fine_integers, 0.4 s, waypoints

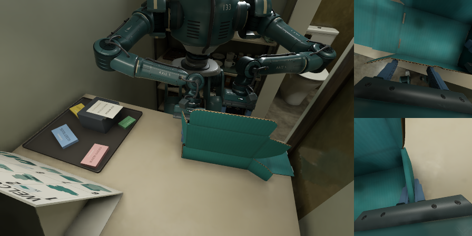R 476 -113 29, 54 -14 -83, -26 -97 0, 9. L 430 71 64, 23 -7 -97, -26 -96 1, 75. Base. Camera 913 -196 529, -74 8 -67, 7 100 4
47592,-11299,2894,29096,-3761,8821,916,42972,7066,6408,30538,-4096,3632,7535,0,0,0

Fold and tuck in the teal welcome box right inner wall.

47818,-11374,2768,28961,-3604,9150,596,42972,7066,6408,30536,-4107,3639,7536,-27,17,-3
